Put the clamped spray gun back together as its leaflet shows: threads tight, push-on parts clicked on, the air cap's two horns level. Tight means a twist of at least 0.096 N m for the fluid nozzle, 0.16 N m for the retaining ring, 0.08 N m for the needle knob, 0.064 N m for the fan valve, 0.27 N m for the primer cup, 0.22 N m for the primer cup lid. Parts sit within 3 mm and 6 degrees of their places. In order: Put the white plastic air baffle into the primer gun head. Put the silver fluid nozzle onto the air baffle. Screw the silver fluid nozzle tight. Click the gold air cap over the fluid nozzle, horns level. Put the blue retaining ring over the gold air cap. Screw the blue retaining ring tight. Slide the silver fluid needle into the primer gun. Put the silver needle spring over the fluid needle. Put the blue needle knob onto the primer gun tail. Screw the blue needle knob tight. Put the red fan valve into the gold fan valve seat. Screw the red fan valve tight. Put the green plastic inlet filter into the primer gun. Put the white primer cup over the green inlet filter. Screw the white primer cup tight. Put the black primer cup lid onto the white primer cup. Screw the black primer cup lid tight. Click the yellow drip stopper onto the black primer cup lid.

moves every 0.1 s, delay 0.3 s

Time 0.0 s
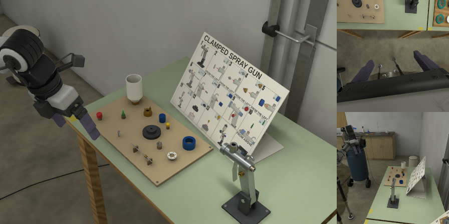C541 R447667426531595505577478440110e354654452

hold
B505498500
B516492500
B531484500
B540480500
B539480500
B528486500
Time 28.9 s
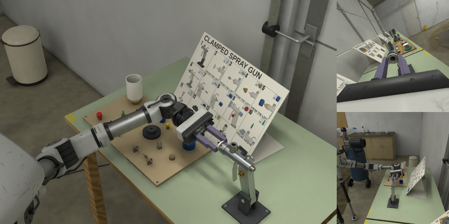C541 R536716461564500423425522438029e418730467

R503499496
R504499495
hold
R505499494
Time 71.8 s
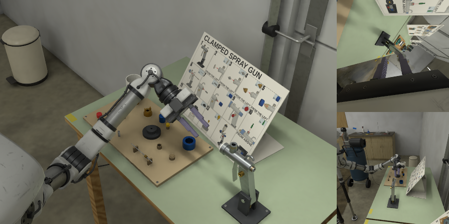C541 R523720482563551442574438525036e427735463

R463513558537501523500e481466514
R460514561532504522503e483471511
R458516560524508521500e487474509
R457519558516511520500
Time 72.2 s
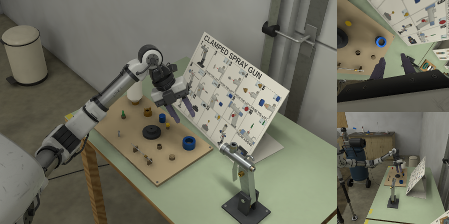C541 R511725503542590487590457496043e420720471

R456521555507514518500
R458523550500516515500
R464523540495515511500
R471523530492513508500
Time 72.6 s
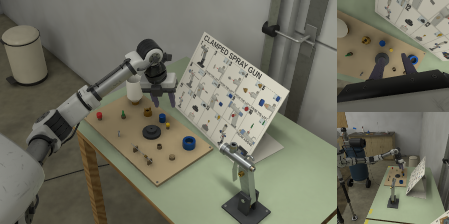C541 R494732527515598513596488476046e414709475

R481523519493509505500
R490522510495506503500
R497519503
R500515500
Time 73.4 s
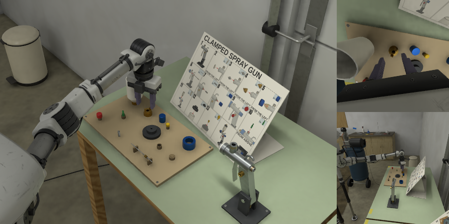C541 R478747544500600501589500455046e420702476

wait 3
R500501500500497500500
R501502501500492500500
R502503501499485500500
R502504502499478500500
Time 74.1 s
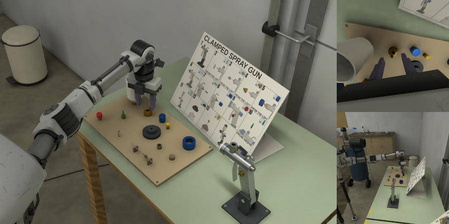C541 R478748544500600501589500455046e421703476

R502506502500475500500
R503507502500476500500
R502509501500483500500
R501511501500490500500
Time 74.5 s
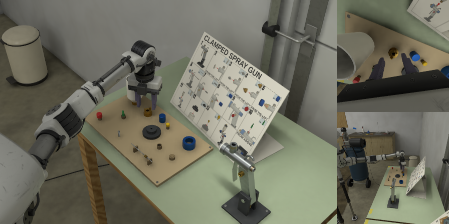C541 R479749545500600500597500477046e422703475

R500513500500495500500
R500512500500498500460
R500508500500500500460
R500503500500501500460
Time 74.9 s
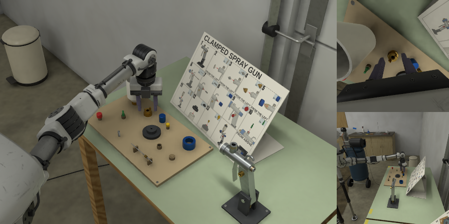C541 R480753545500600500600500498046e424705475

hold
R500500500500500500464
Re499497501
hold
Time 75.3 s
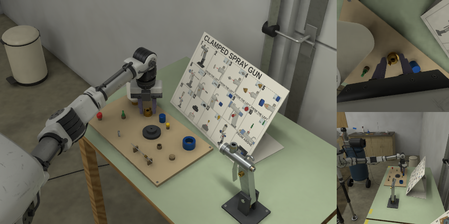C541 R480756545500600500600500498029e424707474

hold
hold
R500494500
R501487498
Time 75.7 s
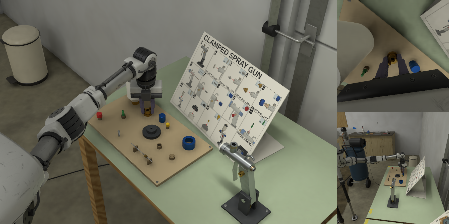C541 R480756545500600500600500499024e424706475

R505477491500500497500
R512470481500499494500
R520465466496499490500
R528463454491498487500
R532463445484497483500e488505500
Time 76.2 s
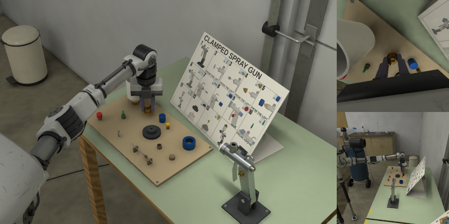C541 R481751544501600500600499499024e422705475

R535463441478497481500e487495502
R535466439472497479500e488496502
R537468438466497478500e498510498
R536471439462497478500e507526493
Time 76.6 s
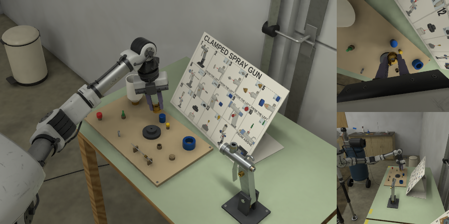C541 R490737527518598491598482503024e416708475

R536472441460498479500e514537488
R535474443458498479500e515544484
R534477446458498479500e515550479
R533481450460498481500e514551474
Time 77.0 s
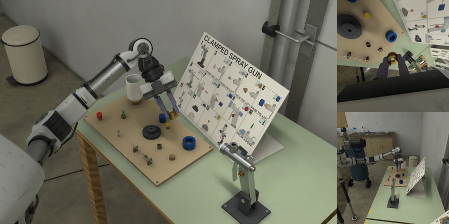C541 R504724503545577454589460520024e414712474

R532485455464498484500e516550471
R530493462473499488500e518542471
R526499470482499492500
R520503479491499496500
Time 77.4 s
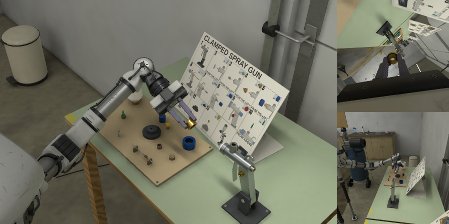C541 R517715482561529426577456546024e420730467

R513504487
R507503493
R504502497
R502501499
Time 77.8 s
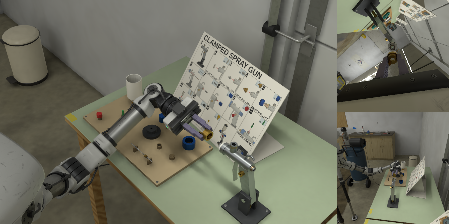C541 R527713469564501423571462559024e426742457

hold
hold
hold
hold
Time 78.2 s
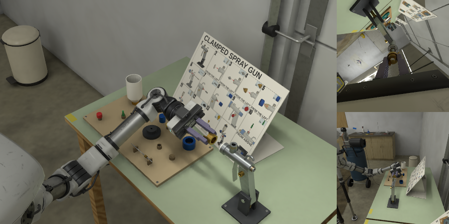C541 R529714467564500423571462559024e426743457

R501501500
R502502500500500499500
R503503500
R503504500501500499500
R504503499501500499500
R504503498501500499500
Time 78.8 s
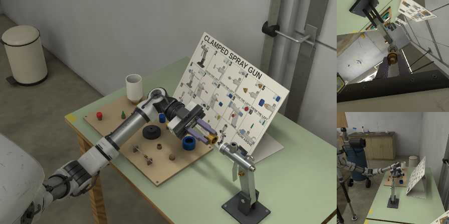C541 R529715467564500423571461559024e427743456

R504502497
R504501497
R504500496
R504500495
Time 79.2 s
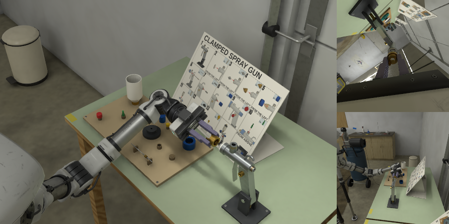C541 R531716467564500423570460559024e428744456

R504500495
R504499496
R504500496
R504500496
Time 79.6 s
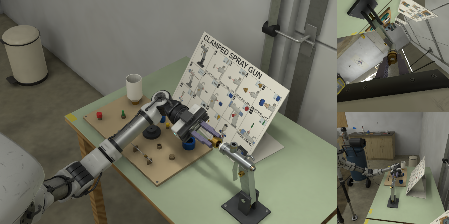C541 R532716465564500423570460559024e428744456

R504500496
R503500496
R503500496
R503500497
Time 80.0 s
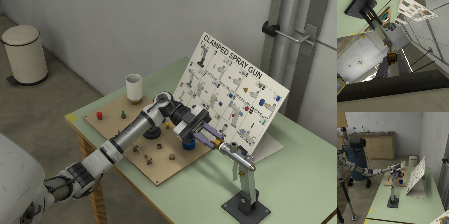C541 R534716463564500423570460559024e429744455

R502500497
R503500496
hold
R504500495
R505500494
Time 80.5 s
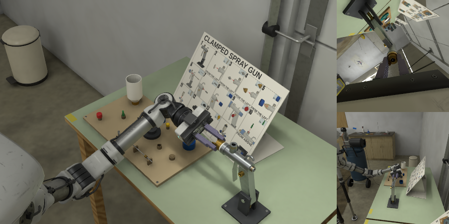C541 R535716462564500423570460559024e430745455

R505500493
R506500493
hold
R507500492
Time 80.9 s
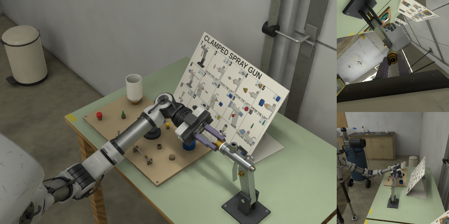C541 R535716462564500423570460559024e430745455

R508500491
R501500499500500500500
hold
R501500499
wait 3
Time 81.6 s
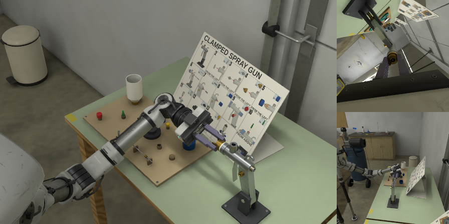C541 R535716462564500424570460559024e430745454

hold
R501500499500501500500
R500500500
R499500502
hold
R498500502
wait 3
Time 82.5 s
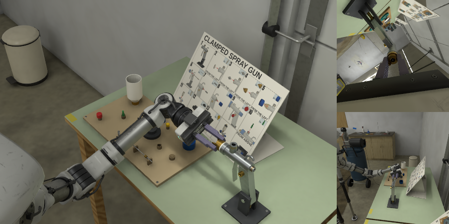C541 R535716462564500423570460559024e430745454

hold
R500500500500500500500
hold
hold
hold
R499500501500500500517
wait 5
